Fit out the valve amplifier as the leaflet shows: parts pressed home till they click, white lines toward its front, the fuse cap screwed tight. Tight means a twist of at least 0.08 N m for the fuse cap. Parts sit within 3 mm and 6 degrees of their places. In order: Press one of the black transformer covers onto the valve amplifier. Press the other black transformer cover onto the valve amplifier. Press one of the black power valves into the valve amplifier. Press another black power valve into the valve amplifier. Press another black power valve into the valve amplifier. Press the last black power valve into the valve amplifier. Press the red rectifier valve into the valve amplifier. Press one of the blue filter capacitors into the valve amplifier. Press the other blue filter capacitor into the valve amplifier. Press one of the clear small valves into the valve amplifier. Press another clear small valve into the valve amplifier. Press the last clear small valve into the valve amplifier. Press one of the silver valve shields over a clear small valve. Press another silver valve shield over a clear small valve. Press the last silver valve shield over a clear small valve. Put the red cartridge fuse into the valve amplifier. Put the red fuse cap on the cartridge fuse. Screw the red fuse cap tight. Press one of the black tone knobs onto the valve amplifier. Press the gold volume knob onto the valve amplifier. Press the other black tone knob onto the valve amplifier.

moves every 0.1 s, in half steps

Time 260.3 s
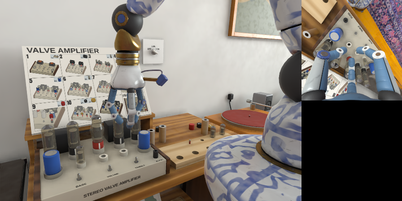C514 R486545371499600500431499427028t500478647i519511646m481511647e553432346

R600516537501496497500
R597516542501496497500
R596516545501494497500
R596516549499494498500
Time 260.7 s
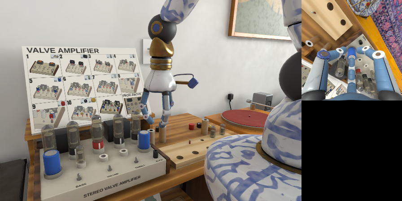C514 R507549380499600500434500425028t500478647i519511646m481511647e564429346

R593516552499496498500
R590516556501496497500
R589514558502496499500
R588514561502494499500
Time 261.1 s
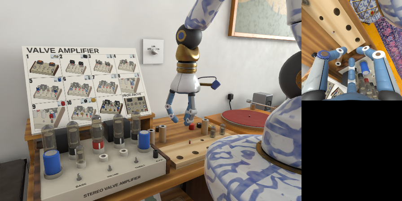C514 R530552394499600499437499422028t500478647i519511646m481511647e569428349

R586516566501494497500e475514556
R583516570501496497500
R581514570503496497500
R580516568503496497500
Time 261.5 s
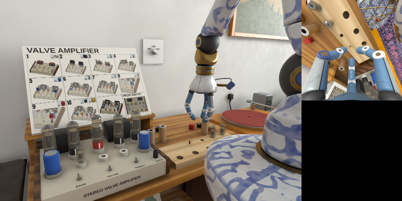C514 R548555409499600499440499420028t500478647i519511646m481511647e570429356

R578516567
R568520559502498499500
R553528543
R533532527
